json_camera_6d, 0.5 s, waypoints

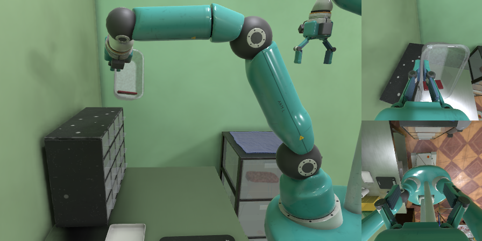R 446 -192 847, -2 96 27, 99 -1 12, 96. L -201 -168 769, -31 19 93, 95 4 31, 5. Camera 540, 2 -96 -26
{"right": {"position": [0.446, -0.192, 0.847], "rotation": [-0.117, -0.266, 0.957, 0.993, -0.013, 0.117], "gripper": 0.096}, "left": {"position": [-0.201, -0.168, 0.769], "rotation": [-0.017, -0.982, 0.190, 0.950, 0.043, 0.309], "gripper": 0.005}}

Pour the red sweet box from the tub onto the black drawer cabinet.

{"right": {"position": [0.446, -0.192, 0.847], "rotation": [-0.117, -0.265, 0.957, 0.993, -0.013, 0.117], "gripper": 0.096}, "left": {"position": [-0.259, -0.172, 0.782], "rotation": [-0.091, -0.887, 0.453, 0.864, 0.156, 0.479], "gripper": 0.000}}
